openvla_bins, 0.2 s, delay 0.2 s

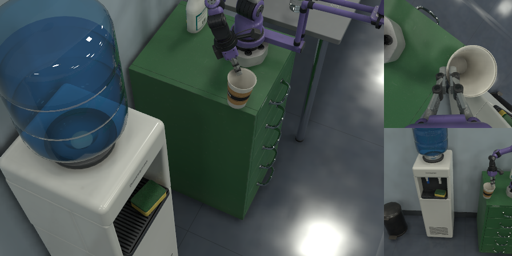R 143 -181 1638, 35 58 73, 18 73 -66, 4. Camera 1432, -2 -60 -80

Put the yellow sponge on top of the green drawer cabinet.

135 124 139 128 128 118 0
